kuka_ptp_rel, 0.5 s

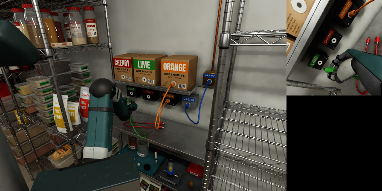R joints 23 22 119 -39 108, 666 -233 1038, 98 20 2, 19 -91 -36, 15, tips 16 32 124, 24 63 125, 6 61 125. Torso joints 526. Base. Camera -401 -65 1513, 90 -24 -37, -28 -96 -4

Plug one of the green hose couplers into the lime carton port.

PTP_REL {A1 3.66, A2 -9.26, A3 5.20, A4 1.29, A5 19.57}
GRIP(0.4)
